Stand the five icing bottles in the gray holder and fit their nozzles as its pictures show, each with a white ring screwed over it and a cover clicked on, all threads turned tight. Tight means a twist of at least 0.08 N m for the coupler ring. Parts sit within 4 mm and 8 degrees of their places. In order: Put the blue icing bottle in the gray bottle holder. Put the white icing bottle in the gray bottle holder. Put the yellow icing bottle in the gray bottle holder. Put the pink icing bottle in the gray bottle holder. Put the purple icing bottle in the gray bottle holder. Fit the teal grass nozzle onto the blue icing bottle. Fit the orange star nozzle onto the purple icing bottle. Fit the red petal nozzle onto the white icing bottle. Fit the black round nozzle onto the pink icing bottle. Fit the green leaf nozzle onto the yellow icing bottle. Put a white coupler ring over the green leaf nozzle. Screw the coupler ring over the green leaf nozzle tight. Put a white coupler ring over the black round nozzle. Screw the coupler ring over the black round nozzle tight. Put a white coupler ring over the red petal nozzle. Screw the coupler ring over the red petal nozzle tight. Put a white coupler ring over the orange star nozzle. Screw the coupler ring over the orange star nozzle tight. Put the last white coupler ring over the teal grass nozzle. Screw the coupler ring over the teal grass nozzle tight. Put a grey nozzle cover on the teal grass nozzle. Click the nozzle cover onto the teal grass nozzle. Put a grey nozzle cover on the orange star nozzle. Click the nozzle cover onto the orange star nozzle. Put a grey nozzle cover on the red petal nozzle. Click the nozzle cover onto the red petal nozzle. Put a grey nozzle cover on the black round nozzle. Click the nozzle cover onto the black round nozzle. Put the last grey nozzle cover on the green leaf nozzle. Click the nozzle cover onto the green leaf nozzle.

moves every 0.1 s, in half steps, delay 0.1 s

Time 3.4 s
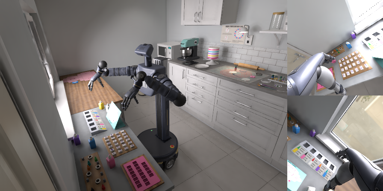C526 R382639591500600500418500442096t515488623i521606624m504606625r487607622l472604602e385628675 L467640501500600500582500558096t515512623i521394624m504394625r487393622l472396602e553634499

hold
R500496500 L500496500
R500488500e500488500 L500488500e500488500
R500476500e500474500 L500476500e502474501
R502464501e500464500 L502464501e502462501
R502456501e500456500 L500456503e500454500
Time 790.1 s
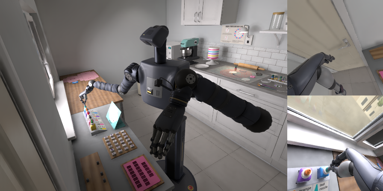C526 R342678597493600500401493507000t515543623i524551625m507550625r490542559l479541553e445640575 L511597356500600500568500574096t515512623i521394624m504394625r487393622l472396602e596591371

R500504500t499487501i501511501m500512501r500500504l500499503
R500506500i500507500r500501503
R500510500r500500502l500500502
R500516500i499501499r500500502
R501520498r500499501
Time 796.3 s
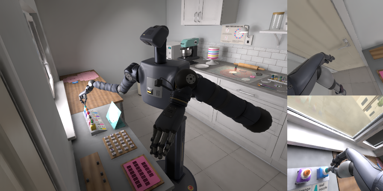C526 R341677597493600500400493507000t515540624i523554625m507551625r490540566l479539560e444639575 L511597356500600500568500574096t515512623i521394624m504394625r487393622l472396602e596591371

R500520500t501510496i499496498m499494497r500500497l500500498
R502530501t501514494i498494497m499491496l501500497
R502538501t501508497i499497498m500494497r500500497
R502538501t501505498i500498499m500495498r500500497l501501497
R502538501r500501498
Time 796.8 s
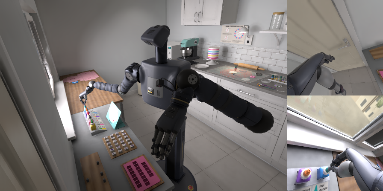C526 R341679597491600501401491507000t515544623i523551625m506551625r490540563l479539557e444640574 L512597355500600500568500574096t515512623i521394624m504394625r487393622l472396602e596591371

Rt500505499l500501499
R503534499
R500524500
R499512502
R497502501
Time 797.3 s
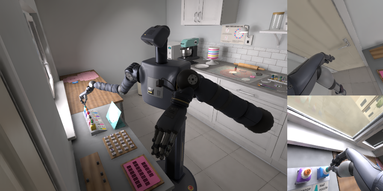C526 R342679597492600501401492507000t515544624i524552625m507551625r490541561l479540555e444640575 L512597355500600500568500574096t515512623i521394624m504394625r487393622l472396602e596591371

R498494499
R501492498
Rt500507498m499496498
Rt500508497i499496499r500501499l500500499
Rt501509497m499495498r500501498
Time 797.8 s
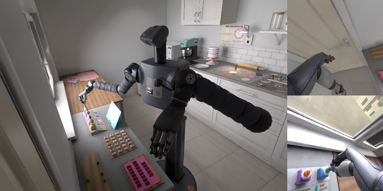C526 R341678597493600500400493507000t515543624i524552625m507550625r490541561l479540555e444639575 L511597356500600500567500574096t515512623i521394624m504394625r487393622l472396602e596591371

Rt501510496i498495498m499495497l500500498
Rt501511496m499494497r500500498
R499500502t501508497i499496499m500495497r500501497l501501498
R501500503t500502499i500499500m500498499l500501498
Rr499500500l500501500
